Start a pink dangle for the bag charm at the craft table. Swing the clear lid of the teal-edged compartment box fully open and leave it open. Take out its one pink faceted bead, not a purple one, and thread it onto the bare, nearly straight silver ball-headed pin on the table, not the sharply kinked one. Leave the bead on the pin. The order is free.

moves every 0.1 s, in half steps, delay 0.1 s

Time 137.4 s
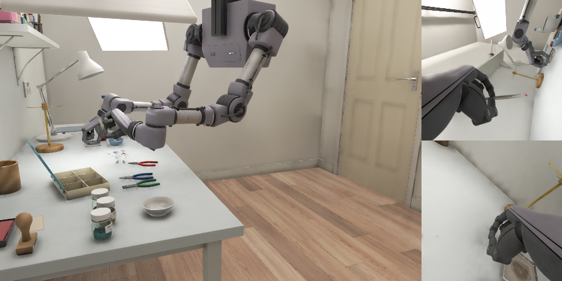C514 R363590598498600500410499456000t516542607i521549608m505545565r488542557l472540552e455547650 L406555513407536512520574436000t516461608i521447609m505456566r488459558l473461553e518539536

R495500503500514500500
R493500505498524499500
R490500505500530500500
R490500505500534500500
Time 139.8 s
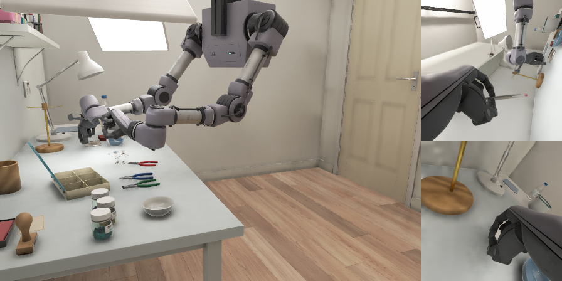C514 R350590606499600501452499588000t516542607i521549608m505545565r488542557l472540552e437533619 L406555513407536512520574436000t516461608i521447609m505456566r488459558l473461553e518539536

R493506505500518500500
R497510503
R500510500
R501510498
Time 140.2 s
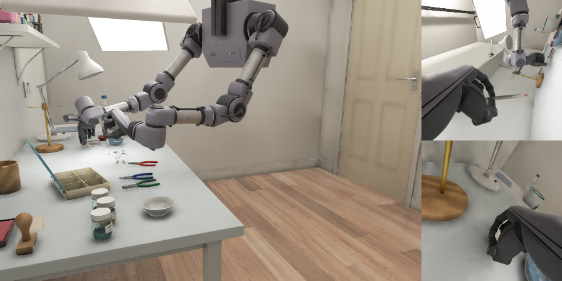C514 R349592607499600501457499590000t516542607i521549608m505545565r488542557l472540552e434530617 L406555514407536512520574436000t516461608i521447609m505456566r488459558l473461553e518539536

R498508499
hold
R500502500
hold
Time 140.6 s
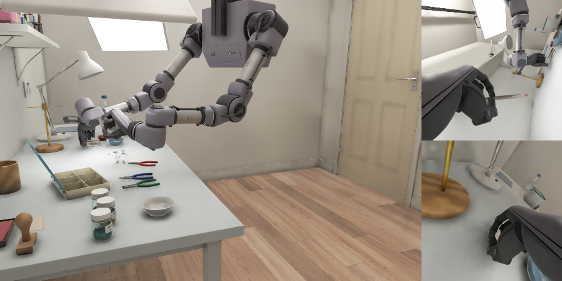C514 R349593607499600501457498590000t516542607i521549608m505545565r488542557l472540552e434530617 L406555513407536512520574436000t516461608i521447609m505456566r488459558l473461553e518539536

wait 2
Ri500498499
Rt501500500i500501500m500499502r500499502l500499502
R500502500t500496501i500505501m500499505r500499505l500499504
Rt500493501i501508501m500500506r500498508l500499505
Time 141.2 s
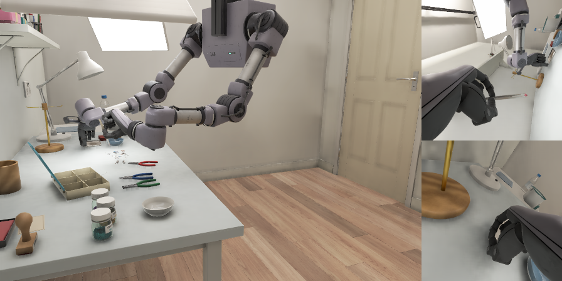C514 R349593607499600501457498590000t516540608i521552609m505544568r489541561l473539555e434530617 L406555513407536512520574436000t516461608i521447609m505456566r488459558l473461553e518539536

Rm500500506l500499505
Rm500500505l500499504
hold
Rr500500501
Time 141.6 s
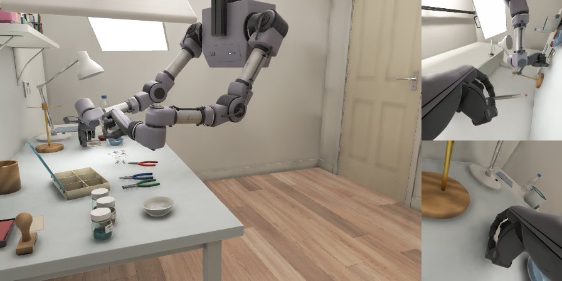C514 R349593607499600501457498590000t516536608i522557609m505544574r489540566l473538560e434530617 L406555513407536512520574436000t516461608i521447609m505456566r488459558l473461553e518539536

hold
hold
hold
R500496500
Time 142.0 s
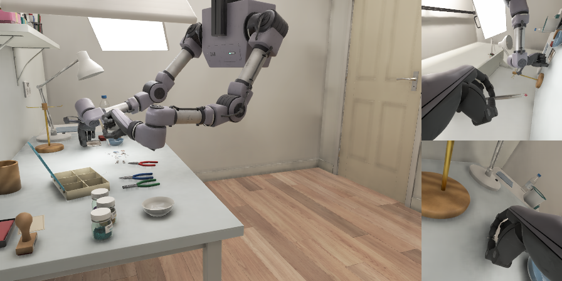C514 R349593607499600501457499590000t516535608i522557609m505544574r489540566l473538560e434530617 L406555513407536512520574436000t516461608i521447609m505456566r488459558l473461553e518539536

R500492500
R500488500
R502482501
R499472502
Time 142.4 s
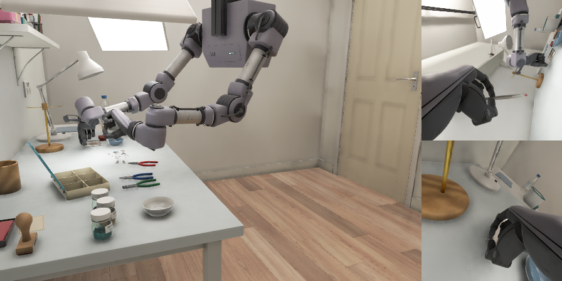C514 R349591607499600501457499590000t516535608i522557609m505544574r489540566l473538560e434530617 L406555513407536512520574436000t516461608i521447609m505456566r488459558l473461553e518539536

R499466502
R500472500
R501480498
R500490500 Lt500496498i500502499
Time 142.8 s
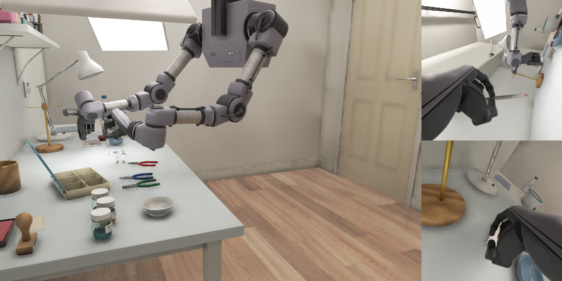C514 R349584607499600501457499590000t516535608i522557609m505544574r489540566l473538560e435531618 L406555513407536512520574436000t515461608i521447609m505456566r488459558l473461553e518539536

hold
hold
hold
hold
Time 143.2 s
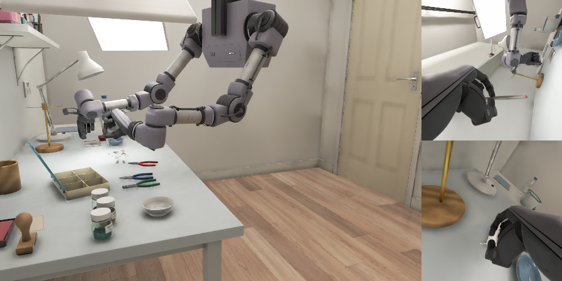C514 R349584607499600501457499590000t516535608i522557609m505544574r489540566l473538560e435531618 L406555513407536512520574436000t515461608i521447610m505456566r488459558l473461553e518539536

Ri500501501
Rt499496505i500506507
Rt499483514i502521516
Rt499465516i503537515
Rt500462509i503537506
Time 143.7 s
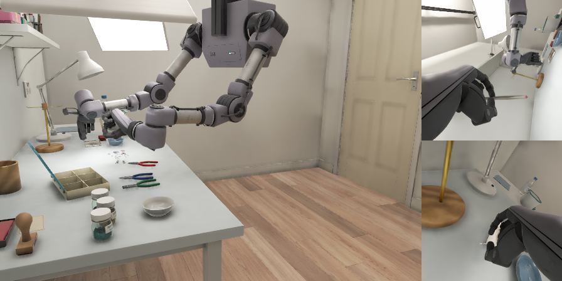C514 R349584607499600501457499590030t514517623i524581626m505544574r489540566l473538560e435531618 L406555513407536512520574436000t515461608i521447610m505456566r488459558l473461553e518539536

Rt501472501
Rt501486498i501510498
hold
Rt500498499
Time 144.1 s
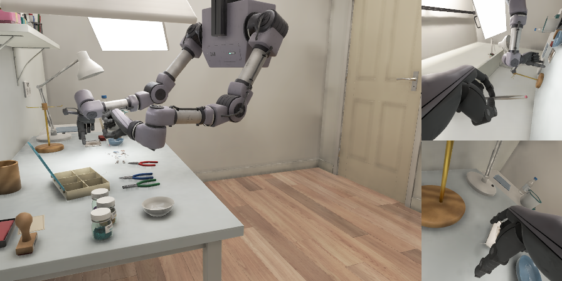C514 R349584607499600501457499590070t515489623i526605625m505544574r489540566l473538560e435531618 L406555513407536512520574436000t515461608i521447610m505456566r488459558l473461553e518539536

Rt500503501i500498501
R500500500501494498500t500507501i500496501
R498500499501486498500t500510501i499493500
R498500499500476497500t500511500i499491500
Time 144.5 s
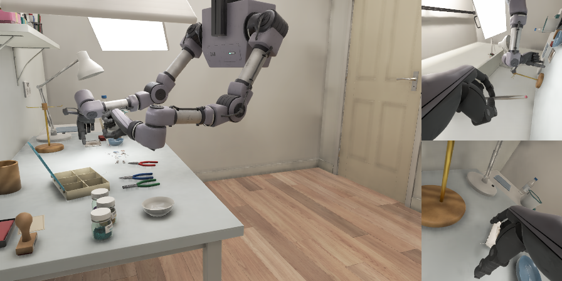C514 R349584607500600502454498589063t515494624i525600626m505544574r489540566l473538560e435532619 L406555513407536512520574436000t515461608i521447610m505456566r488459558l473461553e518539536

R500500500500470497500t500510500i499490500
R498500499501466498500t500510500i499490500
R500500497501464498500t500511500i499490500
R497500497501464498500t500511500i499490500
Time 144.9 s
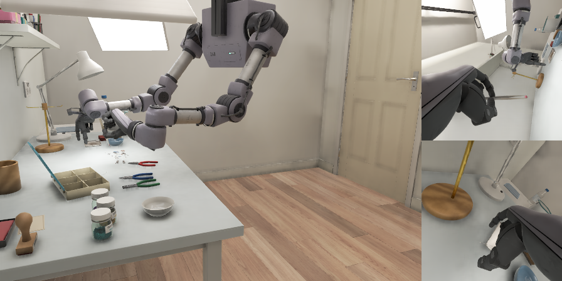C514 R349584606501600502435499576043t515507625i524587626m505544574r489540566l473538560e439536623 L406555514407536512520574436000t515461608i521447610m505456566r488459558l473461553e518539536

R498500499501466498500t500511500i499490500
R498500499500466497500t500509500i499489500
R497500497500466497500t500508500i499489500
R497500497501466498500t500507500i499489500
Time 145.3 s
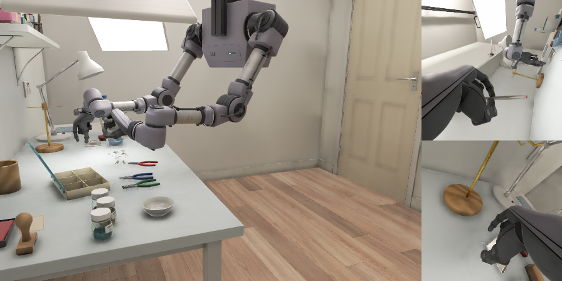C514 R349584606502600503417500555024t515520625i523573626m505544574r489540566l473538560e442539628 L406555513407536512520574436000t515461608i521447610m505456566r488459558l473461553e518539536

R500500497501466498500t500509500i499490500
R500500497501464498500t500510500
R498500499501464498500t500510500i500493500
R498498499501466498500t500504500
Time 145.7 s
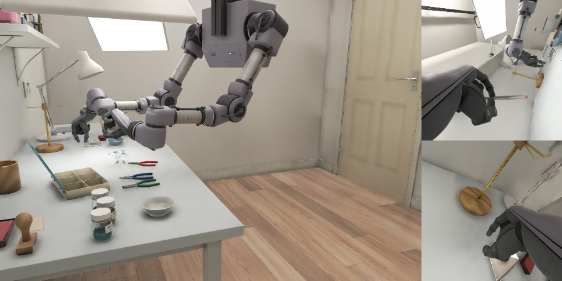C514 R348584605502600505405500531007t515531625i522562626m505544574r489540566l473538560e444541633 L406555513407536512520574436000t515461608i521447610m505456566r488459558l473461553e518539536

R498498499501466498500i500497499
R498500499501464498500t500505498i499493497m500500499r500500499l500500499
R498500496501464498500t500502500i500499500m500499500r500501500l500500499
R500500497501466498500m500500501r500501500l500500501
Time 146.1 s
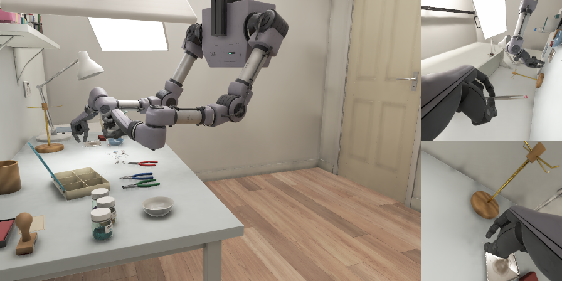C514 R348584605502600508400501505000t515536624i521555624m505544574r489540566l473538559e444542638 L406555513407536512520574436000t515461608i521447610m505456566r488459558l473461553e518539536

R498500499503466500500m500500501r500500501l500500501
R498500499503464500500r500499500
R498500499503466497500
R498500499501466498500
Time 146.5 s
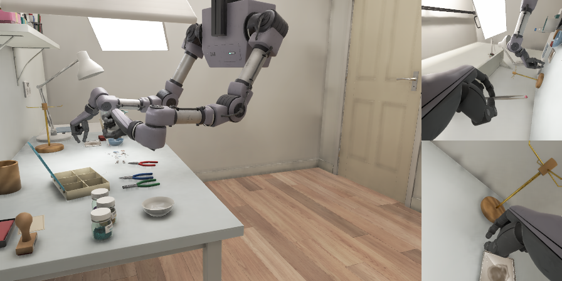C514 R348584605500599510402502478000t515536625i521557626m505543575r489540566l473538560e443541643 L406555513407536512520574436000t515461608i521447610m505456566r488459558l473461553e518539536

R498500496501466498500
R498500499503466500500 Lt502497498i500504498
R498498499503466500500
R498500499503464500500
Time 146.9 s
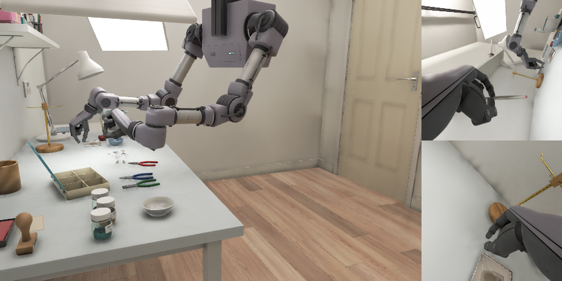C514 R347584604497599512413504451000t515536625i521557626m505543575r489540566l473538560e441540647 L406555513407536512520574436000t516461608i521447609m505456566r488459558l473461553e518539536

R500500497502464501500
R500498497502464501500
R498500499503466500500
R498500499501466498500
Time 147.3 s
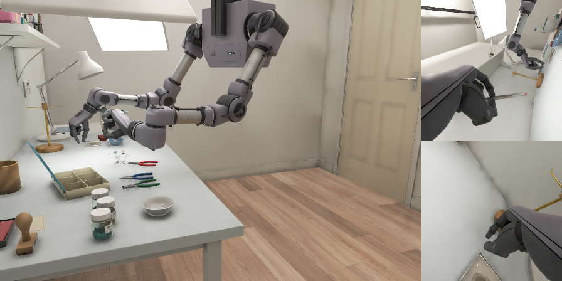C514 R347584604494599513427504431000t515536625i521557626m505543575r489540566l473538560e439539650 L406555513407536512520574436000t516461608i521447609m505456566r488459558l473461553e518539536

R498500499502464501500
R498498499502464501500
R501500498503466500500
R498500499503466500500
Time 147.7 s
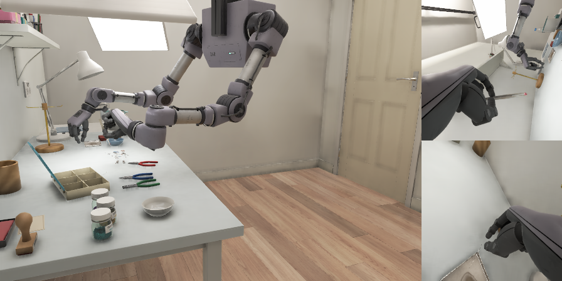C514 R347584603489599512451506413000t515536625i521557626m505543575r489540566l473538560e435536652 L406555514407536512520574436000t516461608i521447609m505456566r488459558l473461553e518539536

R498500499502466501500
R498500499502464501500
R500502500502464501500
R498502499502466501500
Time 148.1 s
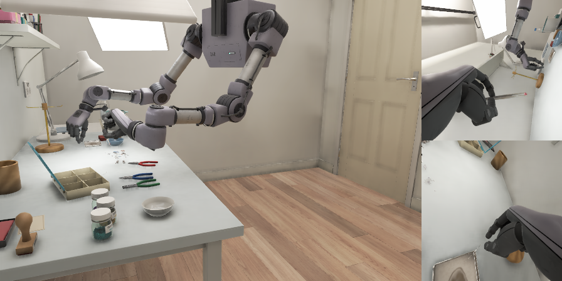C514 R346584603485598510476506403000t515536625i521557626m505543575r489540566l473538560e431533652 L406555513407536512520574436000t516461608i521447609m505456566r488459558l473461553e518539536

R500504500502466501500
R498504499502466501500
R498504499502464501500
R498504499500464503500
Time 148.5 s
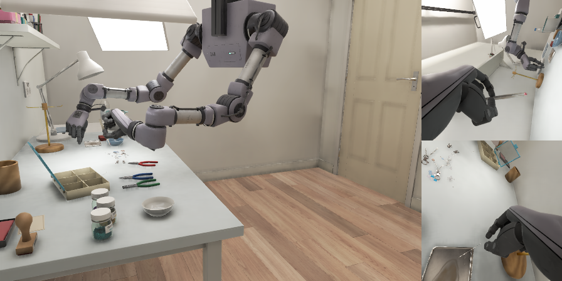C514 R346585602482598508499507400000t515536625i521557626m505543575r489540566l473538560e427530649 L406555514407536512520574436000t516461608i521447609m505456566r488459558l473461553e518539536

R500504500500466503500
R500504500502466501500
R498504499502464501500
R498504499502464501500
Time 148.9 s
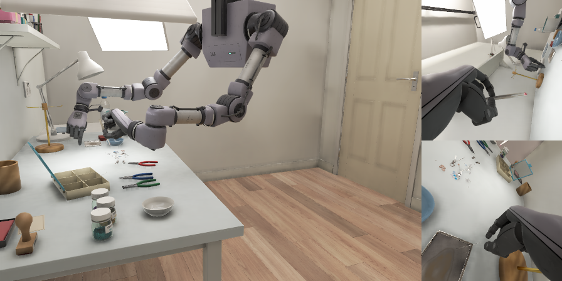C514 R346586602479598503525508404000t515536625i521557626m505543575r489540566l473538560e422526645 L406555514407536512520574436000t516461608i521447609m505456566r488459558l473461553e518539536

R498504499502466501500
R498502499502472501500
R501502498502480501500
R501502498502490501500
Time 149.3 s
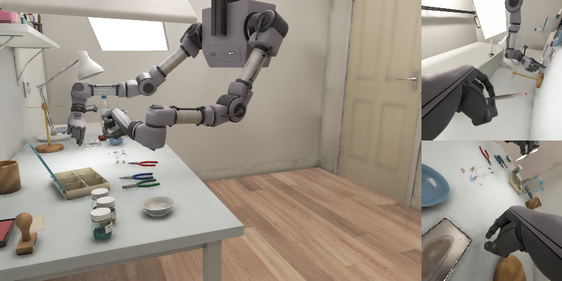C514 R345586602477597498547509412000t515536625i521557626m505543575r489540566l473538560e418521640 L406555513407536512520574436000t516461608i521447609m505456566r488459558l473461553e518539536

hold
R499500502500498500500
hold
hold
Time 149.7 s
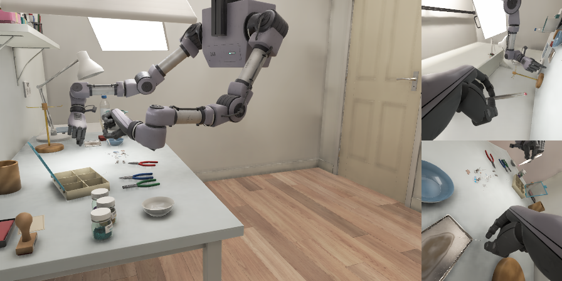C514 R345587602477597497550510414000t515536625i521557626m505543575r489540566l473538560e418520639 L406555513407536512520574436000t516461608i521447609m505456566r488459558l473461553e518539536

hold
R502500501
R503502505500500497500
R506504511500498494500
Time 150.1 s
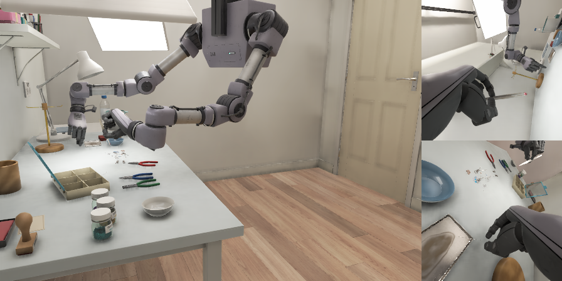C514 R346587603478598497550509414000t515536625i521557626m505543575r489540566l473538560e418520640 L406555513407536512520574436000t516461608i521447609m505456566r488459558l473461553e518539536

R507504514500498494500
R505506512500498494500
R506508511500498494500
R505508507
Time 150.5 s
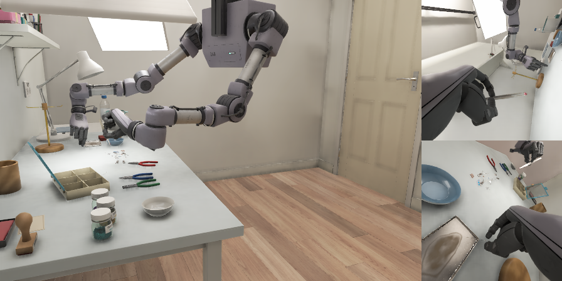C514 R347588605482598497552507415000t515536625i521557626m505543575r489540566l473538560e416519640 L406555513407536512520574436000t516461608i521447609m505456566r488459558l473461553e518539536

R502508504
R502508501
R500506500
R500506500
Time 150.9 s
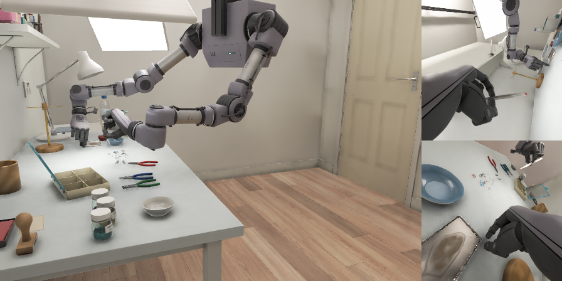C514 R348590605482598497552506415000t515536625i521557626m505543575r489540566l473538560e416518639 L406555513407536512520574436000t516461608i521447609m505456566r488459558l473461553e518539536

hold
hold
R500504500
Ri500501500
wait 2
R500502500t500504500i500497500
Rt500506500i500496500
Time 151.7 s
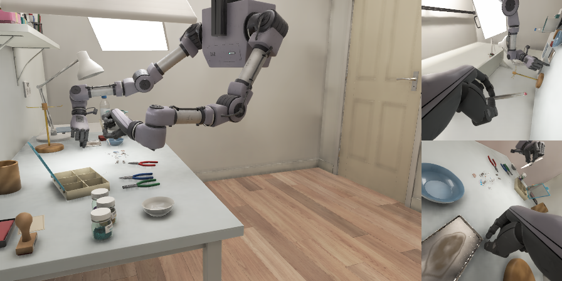C514 R348590605482598497552506415000t515536625i521557625m505543575r489540566l473538560e416518639 L406555513407536512520574436000t516461608i521447609m505456566r488459558l473461553e518539536

Rt500506500i500495500
Ri500496500
Rt500506498i499495498m500500499r500500499l500500499 Lt500497499
Rt500508497i499492497m500500497r500500497l500500497
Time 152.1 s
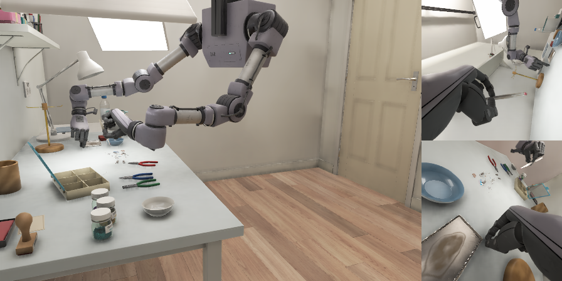C514 R348590605482598497552506415000t515542625i521551626m505543575r489540566l473538560e416518639 L406555513407536512520574436000t516461608i521447609m505456566r488459558l473461553e518539536

R502500501
Rm500500497r500500497l500500497
Rt502506498m500500497r500500497l500500498
Rm500500497r500500497l500500498
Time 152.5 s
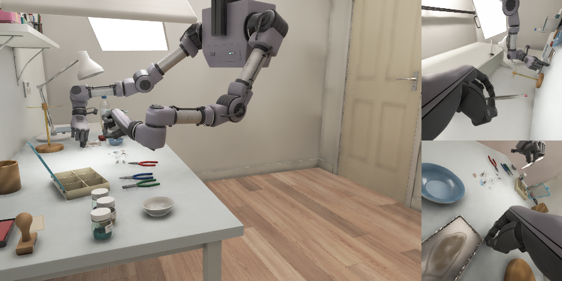C514 R348590606482598497552506415000t513543624i521550625m505544570r489540562l473538556e416518639 L406555514407536512520574436000t515461608i521447609m505456566r488459558l473461553e518539536

Rm500500497r500500497l500500498
Rm500500497r500501498l500500498
Rm500500497r500501498l500501498
R498498499m500500497r500501499
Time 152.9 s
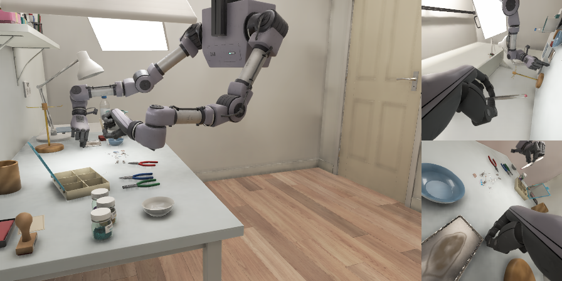C514 R348590606482598497552507415000t513543624i521550625m505544567r489540559l473538554e416518639 L406555513407536512520574436000t515461608i521447609m505456566r488459558l473461553e518539536

R498494499m500501498r500501499l500501499
R498490499t503504499i500497498l500501499
R498488499m500500501r500501501l500501501
R498488496t502503499i500497499m500500502r500500502l500500501
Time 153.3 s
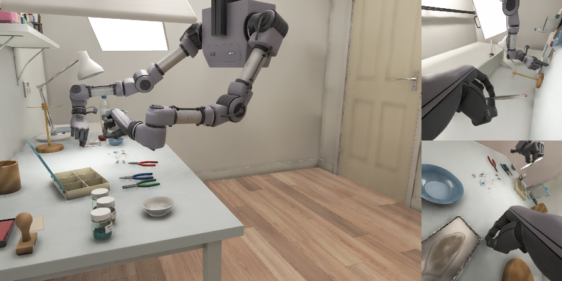C514 R347589605482598497552507415000t513543624i521551625m505544565r488541558l473539552e416519640 L406555513407536512520574436000t515461608i521447609m505456566r488459558l473461553e518539536

R498486493m500500503l500500502
R497488492m500500502l500499501
R498492493i500497499
R498496496r500500501
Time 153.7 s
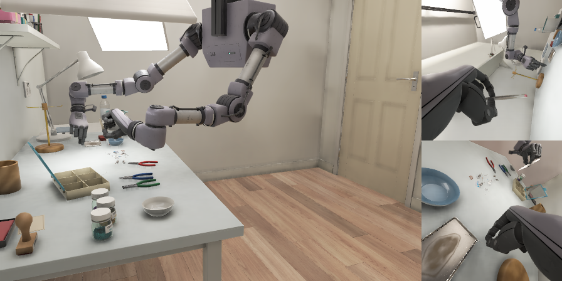C514 R347586604482598497552507415000t513543624i521551626m505544568r488541560l473539554e416518639 L406555513407536512520574436000t515461608i521447609m505456566r488459558l473461553e518539536

hold
hold
Rt501502499i500498499
Rt501494501i501509502m500500501
Rt499478503i502527504m500499503r500499501l500500501
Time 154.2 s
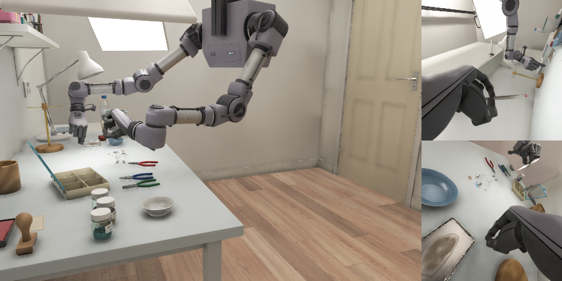C514 R347586604482598497552507415000t513543624i521552625m505544568r488541561l473538554e416518639 L406555513407536512520574436000t515461608i521447609m505456566r488459558l473461553e518539536

Rt500459503i504541502m500499505r500499503l500500502
Rt501455498i504540497m500500505r500499505l500499504
Rt502468496l500499504
Rt501483496i501513497
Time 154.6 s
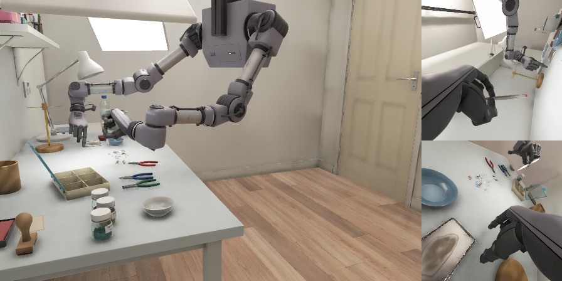C514 R347586604482598497552506415057t514498626i525597627m505543573r489540565l473538558e416518639 L406555513407536512520574436000t515461608i521447609m505456566r488459558l473461553e518539536

Rm500500501
Rt500497499
Rt501504501i500497500
R500500500498502499500t500508501i499494500
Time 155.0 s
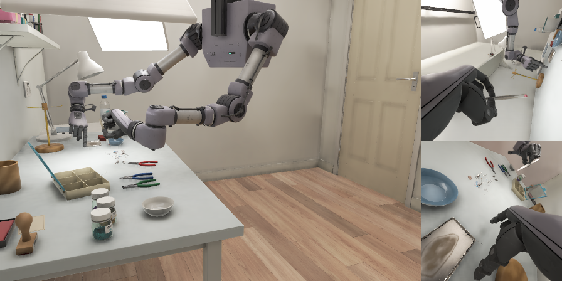C514 R347586604482598497552506415069t515489623i526602626m505544574r489540566l473537559e416518639 L406555513407536512520574436000t515461608i521447609m505456566r488459558l473461553e518539536

R500500500500504497500t500511501i499492500
R499500502501506498500t500511500i499492499
R499500502501508498500t500510496i499492497
R499500502501510496500t500511491i499491493
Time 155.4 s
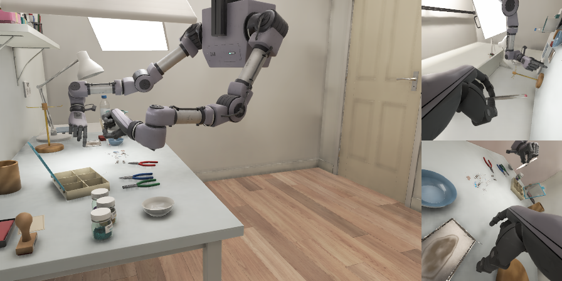C514 R347586604483599497549506413051t515502624i525592626m505544574r489540566l473537559e416518640 L406555513407536512520574436000t515461608i521447609m505456566r488459558l473461553e518539536

R499500502501512496500t500510487i499490489
R499498502500512497500t500510488i499491487
R502500501500510497500t500510493i499491491
R500502500501510496500t500510497i499491496
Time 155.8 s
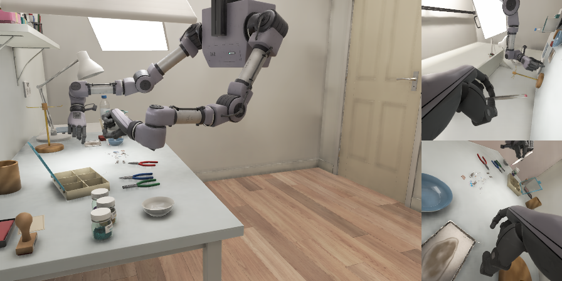C514 R347586604486599499542505409030t515516610i524578612m505544574r489540566l473537559e417519641 L406555513407536512520574436000t515461608i521447609m505456566r488459558l473461553e518539536

R497500500501510496500t500509499i499490499
R497500500500510497500t500510500i499490500
R500500503501510498500t500508500i499490500
R500500503503510497500i499495500
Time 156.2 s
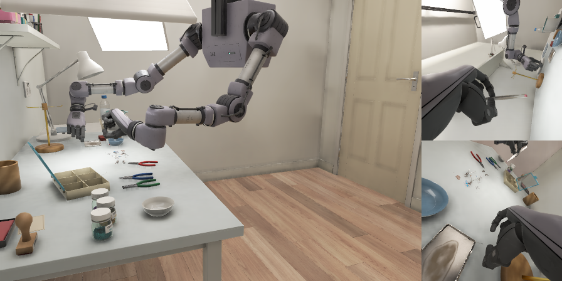C514 R346586604489599501535504406011t515528609i523565610m505544574r489540566l473537559e417520641 L406555513407536512520574436000t515461608i521447609m505456566r488459558l473461553e518539536

R499500502501510496500t500503500i499495500
R497500500500510497500t500504500i499496500
R499500502500510497500t501496499i500497499m500500499
R500500500501510496500t500497500i500499500m500499500
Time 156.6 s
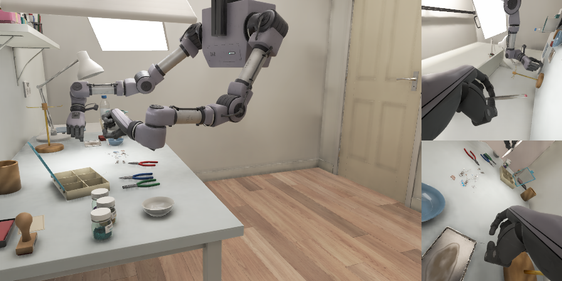C514 R346586605492600502527504404003t515533609i522558610m505544574r489540566l473537559e417520642 L406555514407536512520574436000t515461608i521447609m505456566r488459558l473461553e518539536

R500500500501512496500t500501500i500499500m500500501
R500500500500512497500t500505500m500500501
R500502503501510498500t500502499i500498499
R499500502503510497500t501503498i500496498m500500497r500500498l500500499
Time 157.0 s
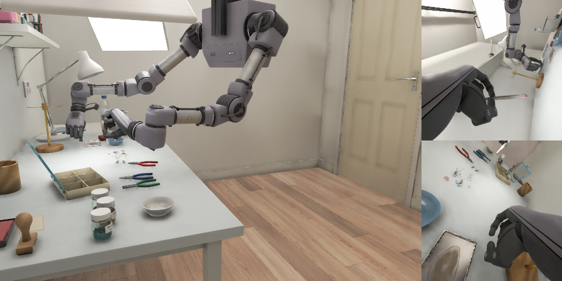C514 R346586605494600503519504402002t516534609i522557610m505543575r489540566l473537559e418521643 L406555513407536512520574436000t515461608i521447609m505456566r488459558l473461553e518539536

R497500500501510496500t500501500i500500501m500500499r500500501l500500501
R497500500500510497500t500501500i500500501r500500501l500500501
R499500502500510497500t499501501i500502501m500500501
R502500501501510496500
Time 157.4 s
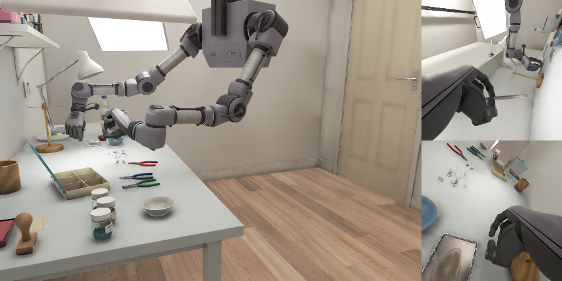C514 R346586605498600505511505401000t516535608i522556610m505543574r489540566l473537560e418521644 L406555514407536512520574436000t515461608i521447609m505456566r488459558l473461553e518539536

R500502500501508496500
R499504502501506498500
R499504502
R500506500
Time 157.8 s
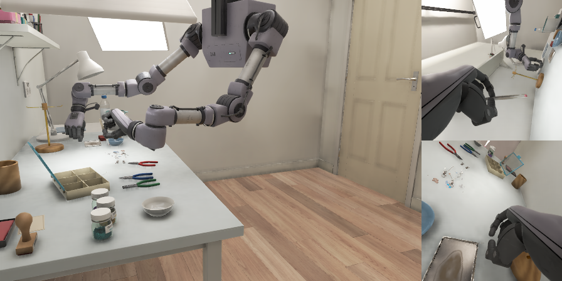C514 R346586605500600505506505400000t515536608i522557610m505543574r489540566l473537560e418521644 L406555513407536512520574436000t515461608i521447609m505456566r488459558l473461553e518539536

R500508500
R500508500
R500508500
R500508500
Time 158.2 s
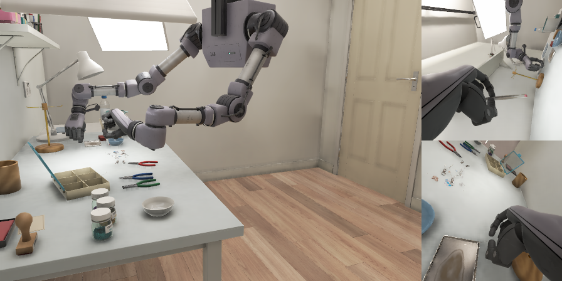C514 R346588606500600505506505400000t515536608i522557610m505543574r489540566l473537560e418521643 L406555513407536512520574436000t515461608i521447609m505456566r488459558l473461553e518539536

R500508500
R500506500
R498506499
R500506500
